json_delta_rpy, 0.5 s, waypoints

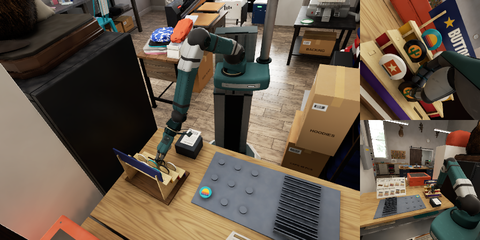R 610 -311 981, 16 -33 -93, 95 -22 24, 12, tips 15 33 125, 24 60 126, 6 60 125. Base. Camera 1194 41 1845, -69 -26 -68, -23 96 -13

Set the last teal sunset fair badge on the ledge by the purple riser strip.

{"arm": {"position": {"x": -5.3, "y": 1.5, "z": 21.4}, "rotation": {"roll": -0.1, "pitch": 0.1, "yaw": -0.2}, "thumb": {"thumb_x": 0.0, "thumb_y": -0.6, "thumb_z": 0.1}, "index": {"index_x": -0.5, "index_y": -0.1, "index_z": 0.0}, "middle": {"middle_x": 0.0, "middle_y": -0.1, "middle_z": -0.1}}, "base": {"forward": 0.1, "left": 0.0, "turn_left": 0.0}}
